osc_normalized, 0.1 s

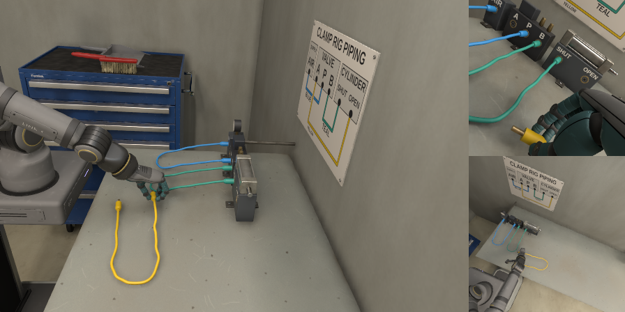R 419 -121 36, 6 21 -98, 100 5 7, 8, tips 12 27 105, 21 47 106, 5 49 105. Base. Camera 523 -857 571, 11 87 -48, 99 -8 9

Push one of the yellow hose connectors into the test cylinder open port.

[0.086, -0.038, 0.067, 0.000, -0.003, -0.064, 1.00, 0.000, 0.000, 0.000, 0.000, 0.000, 0.000, 0.000, 0.000, 0.000, 0.000, 0.000, 0.000]
